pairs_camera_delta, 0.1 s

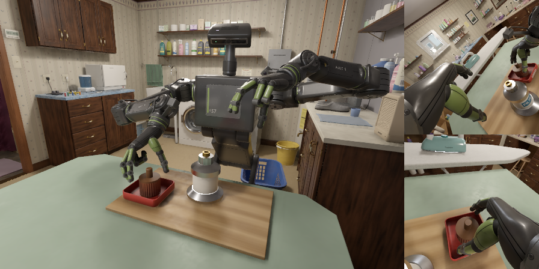R -151 108 599, 24 96 -14, -85 14 -51, 86, tips 15 -4 124, 24 97 126, 6 97 126, -10 41 60, -22 40 54. L 115 -45 532, -39 92 -1, 74 32 59, 92, tips 15 7 124, 23 -100 125, 6 -101 125, -10 -40 66, -22 -39 59. Base. Camera 355, 2 -96 -29

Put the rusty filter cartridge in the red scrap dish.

R: position x=-3 y=-30 z=-1 rotation rx=+0.1 ry=+0.0 rz=+0.1 grip=+1 thumb thumb_x=-1 thumb_y=+0 thumb_z=-1 index index_x=+0 index_y=+1 index_z=+0 middle middle_x=+0 middle_y=+1 middle_z=+0 ring ring_x=+0 ring_y=+1 ring_z=+3 little little_x=+0 little_y=+0 little_z=+2 | L: position x=+0 y=+0 z=+0 grip=+1 thumb thumb_x=+0 thumb_y=+1 thumb_z=+0 index index_x=-1 index_y=+0 index_z=+0 middle middle_x=+0 middle_y=+0 middle_z=+0 ring ring_x=+0 ring_y=+0 ring_z=+0 little little_x=+0 little_y=+0 little_z=+0
